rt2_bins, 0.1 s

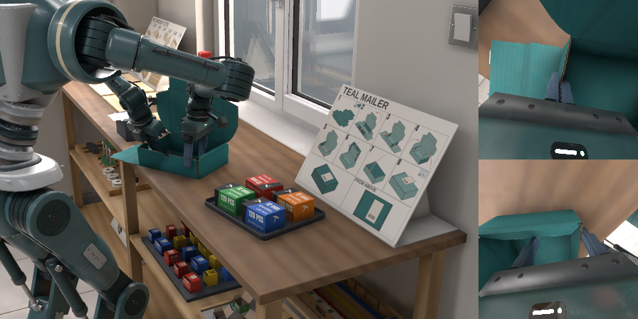R 423 -171 50, -4 10 -99, -97 -22 1, 80. L 468 21 18, 44 0 -90, 0 -100 0, 2. Base. Camera -821 -1225 669, 76 55 -36, 58 -81 -1

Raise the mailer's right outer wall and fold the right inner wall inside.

0 127 127 128 128 128 130 71 128 128 128 128 128 128 255 128 128 128
